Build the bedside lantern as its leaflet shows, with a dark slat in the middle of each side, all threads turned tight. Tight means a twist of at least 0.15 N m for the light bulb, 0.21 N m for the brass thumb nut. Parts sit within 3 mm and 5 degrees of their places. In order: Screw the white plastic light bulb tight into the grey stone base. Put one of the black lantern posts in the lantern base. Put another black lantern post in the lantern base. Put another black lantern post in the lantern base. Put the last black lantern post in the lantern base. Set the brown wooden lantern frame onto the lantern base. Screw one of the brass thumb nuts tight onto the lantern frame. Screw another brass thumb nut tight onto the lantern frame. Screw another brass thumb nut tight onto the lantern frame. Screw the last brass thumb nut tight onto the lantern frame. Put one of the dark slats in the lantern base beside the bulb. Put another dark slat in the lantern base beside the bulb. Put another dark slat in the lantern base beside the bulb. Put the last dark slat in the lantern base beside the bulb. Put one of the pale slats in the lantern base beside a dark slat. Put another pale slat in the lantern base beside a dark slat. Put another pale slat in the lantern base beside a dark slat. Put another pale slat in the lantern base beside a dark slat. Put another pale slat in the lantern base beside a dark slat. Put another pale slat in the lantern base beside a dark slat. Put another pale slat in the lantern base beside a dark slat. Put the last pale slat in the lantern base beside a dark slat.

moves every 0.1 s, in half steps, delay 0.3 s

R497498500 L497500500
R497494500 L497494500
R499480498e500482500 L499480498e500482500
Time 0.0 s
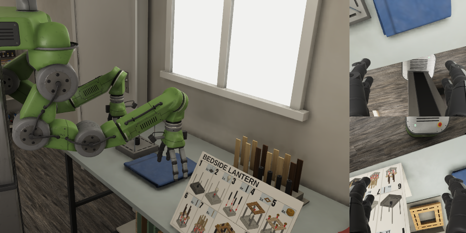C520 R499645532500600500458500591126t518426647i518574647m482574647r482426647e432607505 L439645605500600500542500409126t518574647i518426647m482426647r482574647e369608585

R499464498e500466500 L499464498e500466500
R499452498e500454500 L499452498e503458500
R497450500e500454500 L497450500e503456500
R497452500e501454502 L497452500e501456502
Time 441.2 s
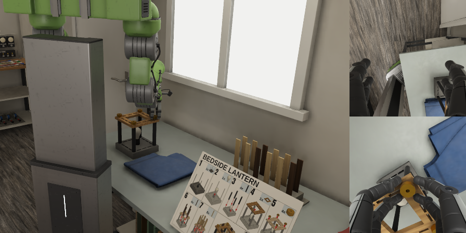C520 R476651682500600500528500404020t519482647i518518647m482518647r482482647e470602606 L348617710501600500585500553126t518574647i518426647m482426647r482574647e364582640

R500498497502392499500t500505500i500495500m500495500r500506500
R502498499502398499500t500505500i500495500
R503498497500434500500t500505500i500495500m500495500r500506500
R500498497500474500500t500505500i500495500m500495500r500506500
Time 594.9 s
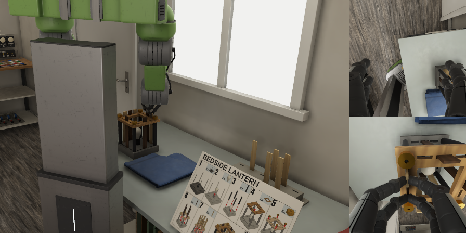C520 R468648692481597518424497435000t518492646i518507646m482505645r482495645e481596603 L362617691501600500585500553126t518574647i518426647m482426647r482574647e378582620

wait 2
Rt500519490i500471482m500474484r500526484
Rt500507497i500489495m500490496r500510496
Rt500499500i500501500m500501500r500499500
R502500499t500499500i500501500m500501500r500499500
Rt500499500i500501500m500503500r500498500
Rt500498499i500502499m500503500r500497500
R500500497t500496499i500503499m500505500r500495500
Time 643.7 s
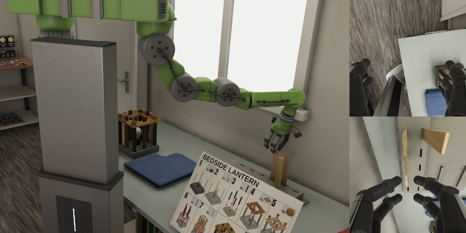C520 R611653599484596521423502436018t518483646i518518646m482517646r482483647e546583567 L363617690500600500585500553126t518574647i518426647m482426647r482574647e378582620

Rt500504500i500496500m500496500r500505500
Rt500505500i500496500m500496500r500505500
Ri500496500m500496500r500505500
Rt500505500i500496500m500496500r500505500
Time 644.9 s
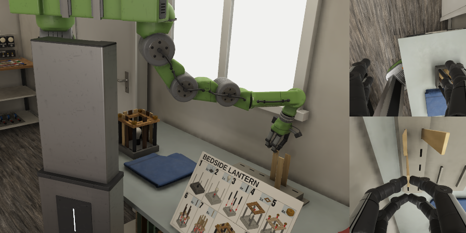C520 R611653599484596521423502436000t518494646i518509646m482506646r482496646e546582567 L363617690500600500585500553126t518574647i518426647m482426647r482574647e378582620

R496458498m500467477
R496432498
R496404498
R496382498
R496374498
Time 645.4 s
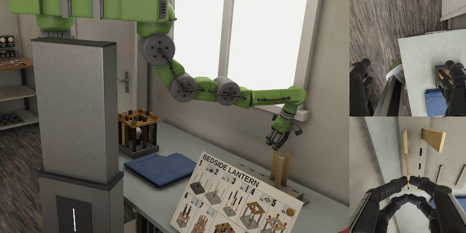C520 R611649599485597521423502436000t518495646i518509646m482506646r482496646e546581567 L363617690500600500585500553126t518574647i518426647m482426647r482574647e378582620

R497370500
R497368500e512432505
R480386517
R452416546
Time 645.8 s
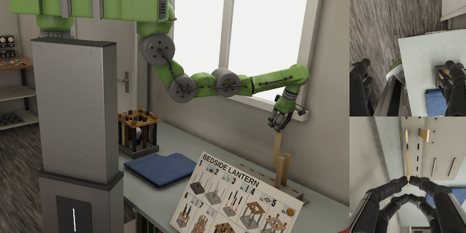C520 R611622599485597521423502436000t518495646i518509646m482506646r482496646e546568567 L363617690500600500585500553126t518574647i518426647m482426647r482574647e378582620

R425450569498498501500
R410478585
R404494590
R405498589
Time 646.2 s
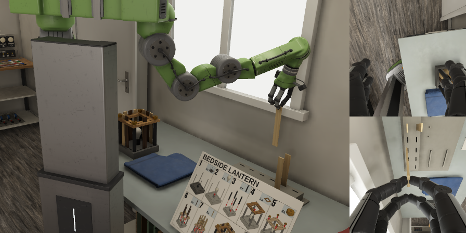C520 R605601605485597521423502436000t518495646i518509646m482506646r482496646e541560571 L363617690500600500585500553126t518574647i518426647m482426647r482574647e378582620

R405500586
R403500583500500503500e449514533
R400500580e449510530
R399500579e451514529
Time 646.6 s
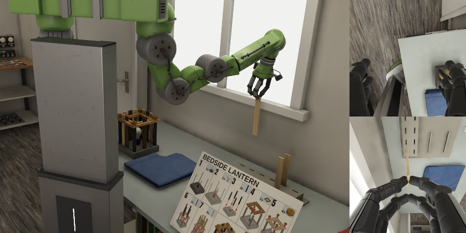C520 R585599625485597520423502436000t518495646i518509646m482506646r482496646e529564578 L362617691500600500585500553126t518574647i518426647m482426647r482574647e378582620

R396500576
R394498573
R393498568
R390498562500498503500
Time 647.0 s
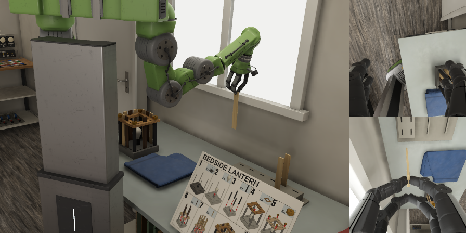C520 R567600641485597520423501436000t518495646i518509646m482506646r482496646e520566583 L363617690500600500585500553126t518574647i518426647m482426647r482574647e378582620

R385500554
R384500546
R381498539
R377498532
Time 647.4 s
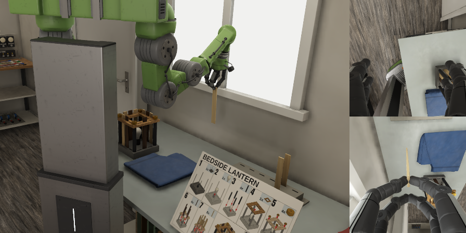C520 R540599658484597519424500436000t518495646i518509646m482506646r482496646e507572589 L362617691500600500585500553126t518574647i518426647m482426647r482574647e378582620

R376498525
R375498520
R375498515498500501500
R376500509
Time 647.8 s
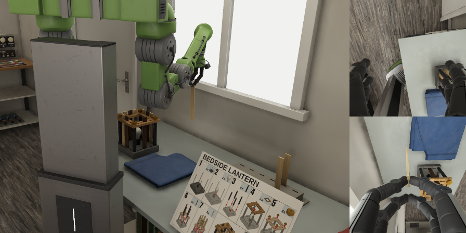C520 R513599667484597520424501436000t518495646i518509646m482506646r482496646e497576592 L362617691500600500585500553126t518574647i518426647m482426647r482574647e378582620

R375500505
R375498502e454504505
R375498499500498503500e454500505
R374498495e451500505
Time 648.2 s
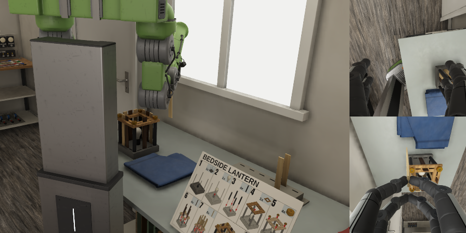C520 R489599670484597519423500436000t518495646i518509646m482506646r482496646e488578593 L362617691501600500585500553126t518574647i518426647m482426647r482574647e378582620

R379500493e453500506
R390500494e456496507
R415510493e466500503
R454524495e482510497
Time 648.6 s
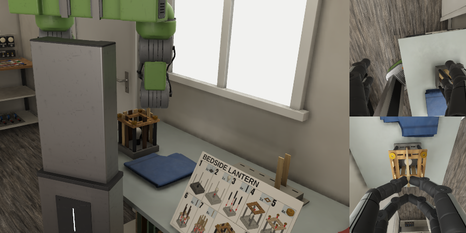C520 R461600671484597518424499435000t518495646i518509646m482506646r482496646e478579594 L362617691501600500585500553126t518574647i518426647m482426647r482574647e378582620

R483526496e496512495
hold
hold
hold
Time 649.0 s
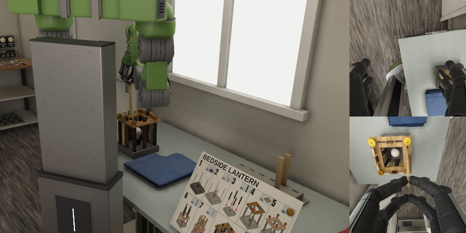C520 R442602670484597518424499435000t518495646i518509646m482506646r482496646e470579594 L362617691501600500585500553126t518574647i518426647m482426647r482574647e378582620

hold
R500500497
hold
R503502497
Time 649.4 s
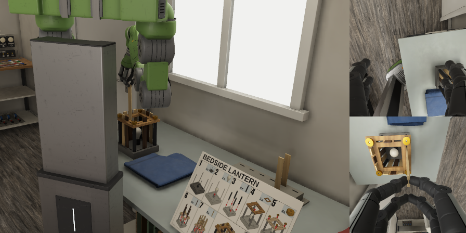C520 R442604670483597518424499435000t518495646i518509646m482506646r482496646e470580593 L362617691501600500585500553126t518574647i518426647m482426647r482574647e378582620

R506506498
R506510498498498501500
R504510499
R503510497
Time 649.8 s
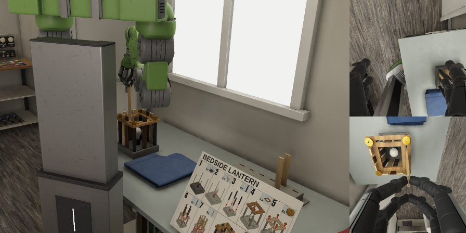C520 R442604671483597518424499435000t518495646i518509646m482506646r482496646e471580593 L362617691501600500585500553126t518574647i518426647m482426647r482574647e378582620

R502510496
R502510496
R502508496
R502508496
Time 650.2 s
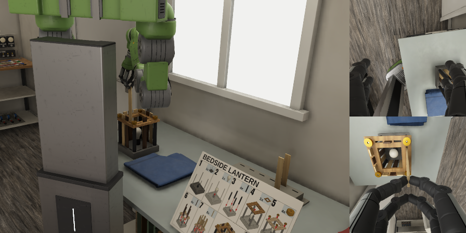C520 R443607671483597517425498434000t518495646i518509646m482506646r482496646e471582593 L362617691501600500585500553126t518574647i518426647m482426647r482574647e378582620

R503508497
R502506499
hold
hold
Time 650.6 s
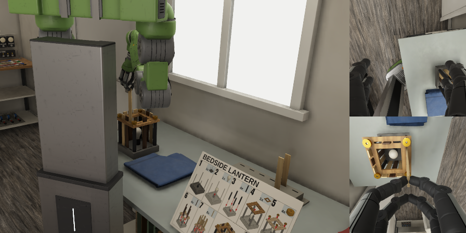C520 R443610670482597518425498434000t518495646i518509646m482506646r482496646e471584593 L362617691501600500585500553126t518574647i518426647m482426647r482574647e378582620

hold
R502498496
hold
R506498495
hold
R503498495
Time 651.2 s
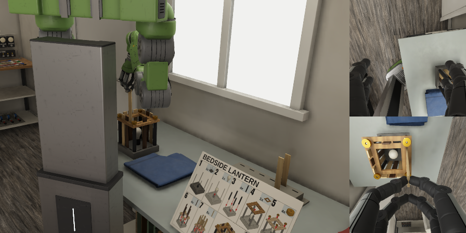C520 R443610671483597517425498434000t518495646i518509646m482506646r482496646e471584593 L362617691501600500585500553126t518574647i518426647m482426647r482574647e378582620

hold
hold
hold
R502524499
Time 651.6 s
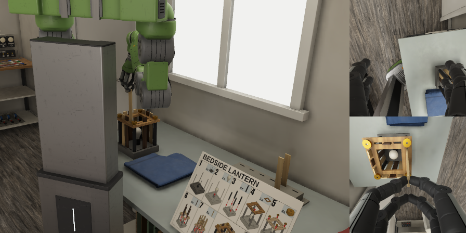C520 R443610670482597518425498434000t518495646i518509646m482506646r482496646e471584592 L362617691501600500585500553126t518574647i518426647m482426647r482574647e378582620

R502550499
R500570497
R502580496
R502582496
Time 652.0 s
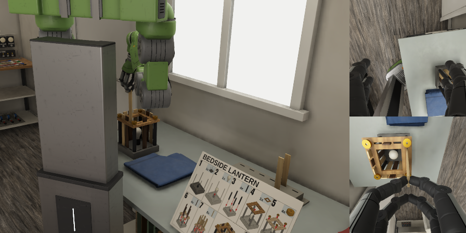C520 R443612670483597518425498434000t518495646i518509646m482506646r482496646e471585592 L362617691501600500585500553126t518574647i518426647m482426647r482574647e378582620

R502580496
R502566496
R502552496
R502542496
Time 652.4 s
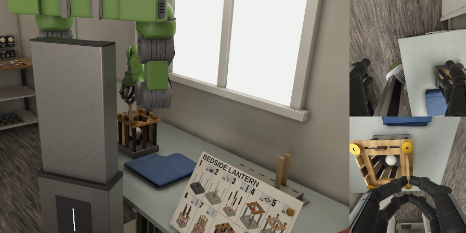C520 R443629670483597517425498434000t518495646i518509646m482506646r482496646e472595589 L362617691501600500585500553126t518574647i518426647m482426647r482574647e378582620

R502540496
R502530499
R502520499
R502514496
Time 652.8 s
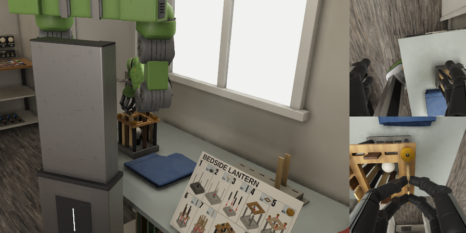C520 R443642670483597517425498434000t518495646i518509646m482506646r482496646e473600587 L362617691501600500585500553126t518574647i518426647m482426647r482574647e378582620

R502512496
hold
hold
Rt500519489i500472484m500474484r500527483
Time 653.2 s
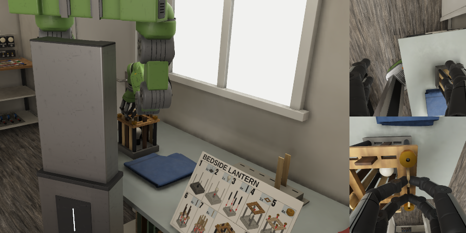C520 R443647670483597517425498434000t518495646i518509646m482506646r482496646e473602586 L362617691501600500585500553126t518574647i518426647m482426647r482574647e378582620

Rt500507497i500490496m500490496r500510496
Rt500499500i500501500m500501500r500499500
Rt500499500i500501500
Rt500498500i500501500m500502500r500498500
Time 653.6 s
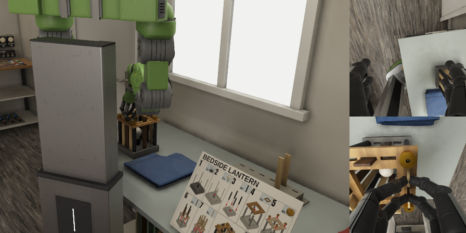C520 R443648670482597518425498434000t518494646i518509646m482506646r482496646e473603586 L362617690501600500585500553126t518574647i518426647m482426647r482574647e378582620

Rt500498499i500501499m500503500r500497500
Rt500495500i500505500m500507501r500491501
Rt500494500m500509501r500489501
hold
R502498499t500498500i500500501m500503500r500497500
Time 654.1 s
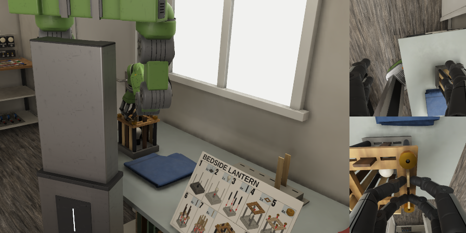C520 R443648670482597518425498434007t518490646i518512646m482509645r482493646e473603585 L362617691501600500585500553126t518574647i518426647m482426647r482574647e378582620

Ri500499500
Rm500499500
hold
hold
hold
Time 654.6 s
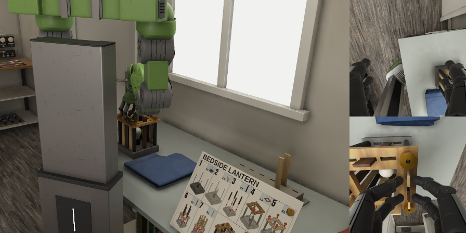C520 R443648670483597517425498434013t518486646i518515647m482514646r482485646e473603586 L362617691501600500585500553126t518574647i518426647m482426647r482574647e378582620

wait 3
R500486497t500495500i500504500m500505500r500496500
R499474496
R502458496r500496500
R512450495
R549458487
R591476474
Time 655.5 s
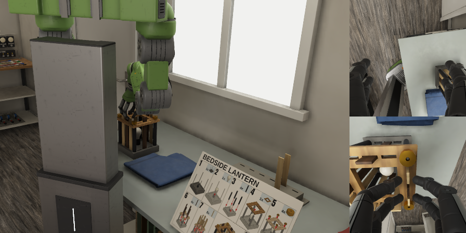C520 R443646670482597518425498434019t518482646i518517647m482517646r482483646e473602586 L362617691501600500585500553126t518574647i518426647m482426647r482574647e378582620

R616490469
R626500469
R627504467
R627504467
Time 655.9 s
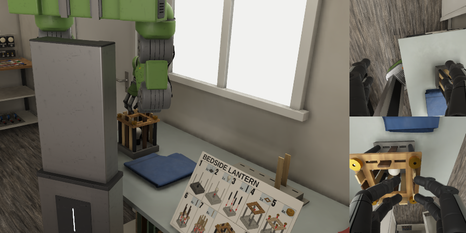C520 R456637667482597518425498434022t518481646i518519647m482519646r482481646e479600581 L362617691501600500585500553126t518574647i518426647m482426647r482574647e378582620

R627504470500502497500
R627504470
R629504469
R629506469
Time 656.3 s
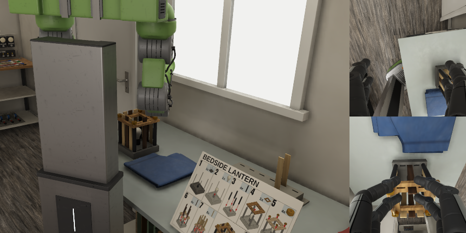C520 R483638660482597518425498434022t518481646i518519647m482519646r482481646e486601575 L362617690501600500585500553126t518574647i518426647m482426647r482574647e378582620

R626504463
R624504454
R620504447502500499500
R617504439
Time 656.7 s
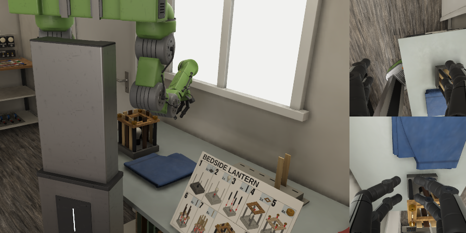C520 R510639654482597518424498435022t518481646i518519647m482519646r482481646e493599574 L362617691501600500585500553126t518574647i518426647m482426647r482574647e378582620

R612504431
R607504425
R601504418
R599504413
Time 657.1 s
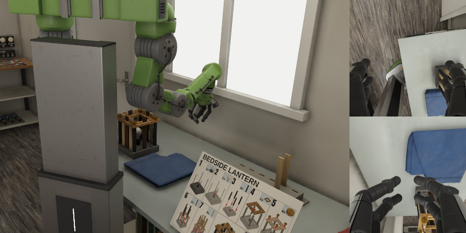C520 R536639642482596519424499435022t518481646i518519647m482519646r482481646e500597572 L362617691501600500585500553126t518574647i518426647m482426647r482574647e378582620

R591504406
R588502403
R590504405
R592502408500502497500
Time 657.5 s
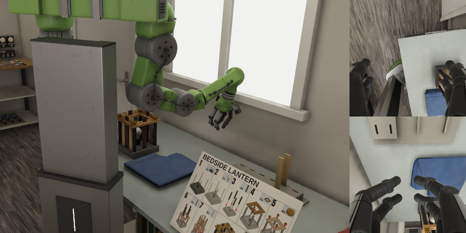C520 R555640627482596520424499435022t518481646i518519647m482519646r482481646e506595570 L362617690501600500585500553126t518574647i518426647m482426647r482574647e378582620

R595504414
R600502420
R604502421
R604502424
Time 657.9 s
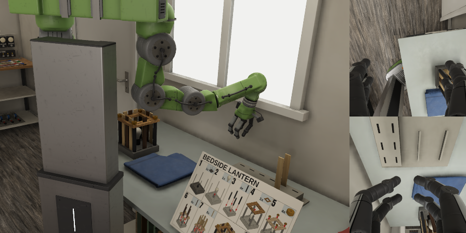C520 R578641604483596520424500435022t518481646i518519647m482519646r482481646e519591564 L362617690501600500585500553126t518574647i518426647m482426647r482574647e378582620

R598502430e584450484
R587502439
R559510458
R530520477
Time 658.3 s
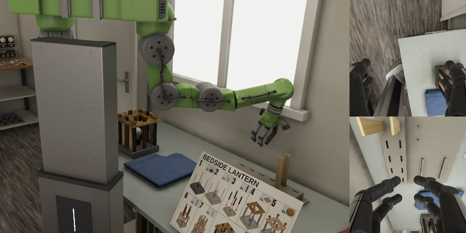C520 R600642588482596520424499435022t518481646i518519647m482519646r482481646e537582561 L363617691501600500585500553126t518574647i518426647m482426647r482574647e378582620

R511514491
hold
hold
hold
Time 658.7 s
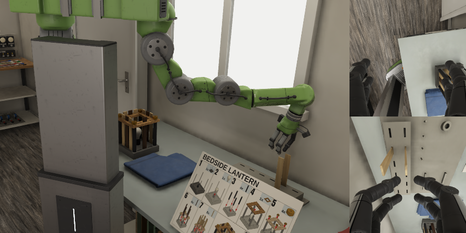C520 R611645579482596520424499435022t518481646i518519647m482519646r482481646e545579559 L363617690500600500585500553126t518574647i518426647m482426647r482574647e378582620

hold
hold
R497500500
R496498501
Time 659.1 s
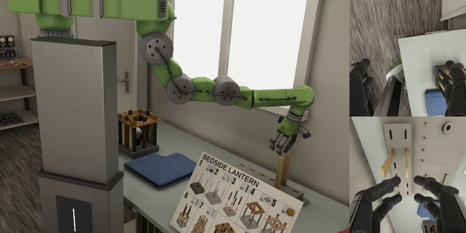C520 R611645579483597520424500436022t518481646i518519647m482519646r482481646e545579558 L363617691500600500585500553126t518574647i518426647m482426647r482574647e378582620

hold
hold
hold
hold
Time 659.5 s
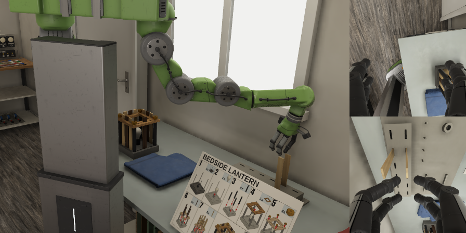C520 R611646580483597520424500436022t518481646i518519647m482519646r482481646e545579559 L363617690500600500585500553126t518574647i518426647m482426647r482574647e378582620

R496514498502500499500e497520500
R496528498
R496532498502502499500
R499524498502502496500
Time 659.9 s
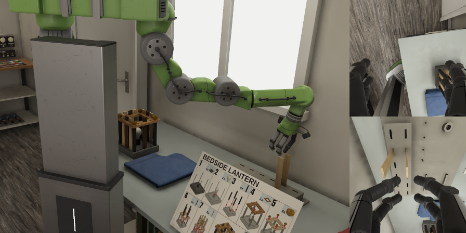C520 R611647580484597520424501435022t518481646i518519647m482519646r482481646e545581559 L363617690500600500585500553126t518574647i518426647m482426647r482574647e378582620

R496516498
hold
R497498500
hold
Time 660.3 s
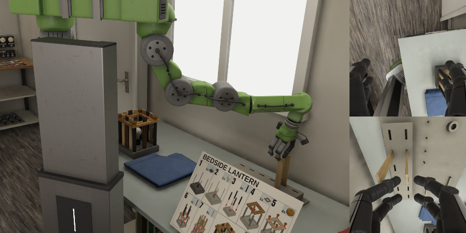C520 R611653580485597521423502436022t518481646i518519647m482519646r482481646e544584558 L363617690500600500585500553126t518574647i518426647m482426647r482574647e378582620

Rt500502500i500497500m500498500r500502500
Rt500504500i500495500m500496500r500504500
Rt500504500i500495500r500504500
Rt500504500i500495500m500496500r500504500
Rt500504500i500495500m500496500r500504500
Rt500504500i500495500m500496500r500504500
